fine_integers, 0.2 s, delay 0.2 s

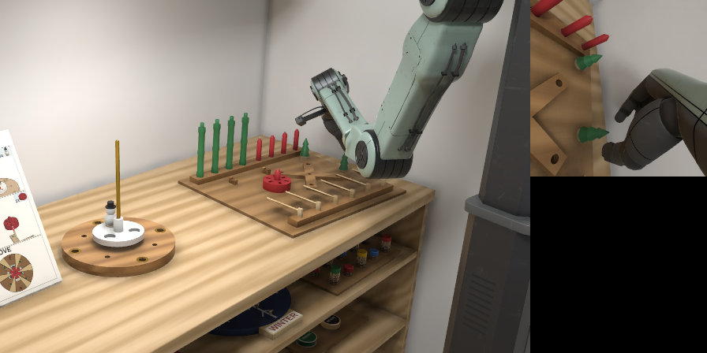R 605 -408 87, -24 -44 -86, 80 -59 9, 22, tips 20 28 149, 20 85 151, 8 52 89, -13 48 80. Base. Camera -594 1102 726, 66 -66 -36, -69 -72 7
60529,-40799,8672,24865,12178,-6058,2196,1960,2765,14895,2021,8524,15065,825,5219,8912,-1344,4816,7954,0,0,0

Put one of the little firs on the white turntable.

60562,-40865,8362,24857,12143,-6085,1727,1960,3165,14895,2022,7924,15065,822,5227,8932,-1345,4815,7964,-9,0,2
